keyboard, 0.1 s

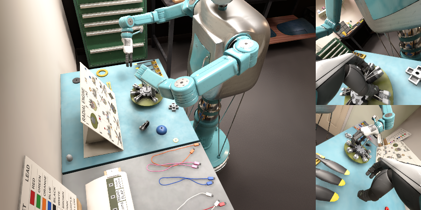R -152 849 1174, 0 100 0, 1 0 -100, 52, tips 15 13 124, 21 80 126, 4 80 125. L 2 890 968, 11 99 -1, -20 1 -98, 54, tips 15 -13 124, 21 -80 126, 4 -84 125. Base. Camera 962, 1 72 69, 100 -2 0

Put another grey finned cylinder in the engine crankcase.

L> r1 middle 0 2 0
